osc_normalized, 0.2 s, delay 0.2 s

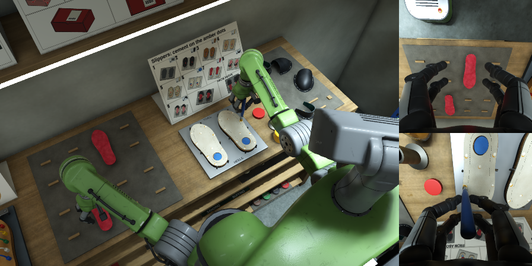R 610 -233 114, 5 3 -100, 0 100 3, 9, tips 19 -12 146, 18 13 146, -18 6 145, -18 -5 145. L 454 404 182, 0 0 -100, 0 100 0, 70, tips 19 43 147, 18 -43 147, -18 -43 147, -18 44 147. Base. Camera -23 330 1192, 47 -27 -84, -51 -86 0

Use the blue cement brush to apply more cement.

[0.008, 0.001, 0.073, 0.000, 0.000, 0.000, 1.00, 0.000, 0.000, 0.000, 0.000, 0.000, 0.000, 0.000, 0.000, 0.000, 0.000, 0.000, 0.000, 0.003, -0.003, 0.000, 0.000, 0.000, 0.000, -0.10, 0.000, 0.000, 0.000, 0.000, 0.000, 0.000, 0.000, 0.000, 0.000, 0.000, 0.000, 0.000, 0.000, 0.000, 0.000]
